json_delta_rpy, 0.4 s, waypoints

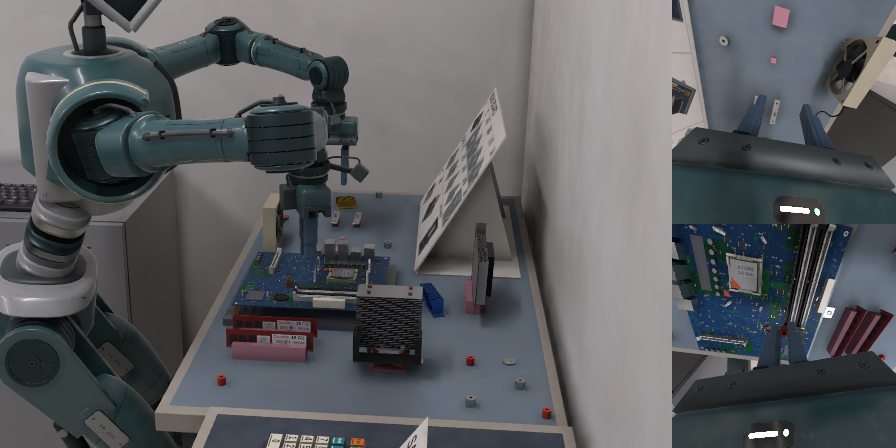R 355 -151 107, 0 0 -100, 10 -100 -1, 11. L 453 190 124, 1 1 -100, -96 28 0, 48. Base. Camera 101 -1721 708, 18 93 -33, 98 -19 0

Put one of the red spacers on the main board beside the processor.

{"right": {"position": {"x": 27.9, "y": 82.0, "z": -15.6}, "rotation": {"roll": 0.0, "pitch": -0.4, "yaw": 2.2}, "grip": 0.00}, "left": {"position": {"x": 0.2, "y": 0.1, "z": -0.1}}, "base": {"forward": -0.1, "left": -0.1, "turn_left": 0.0}}
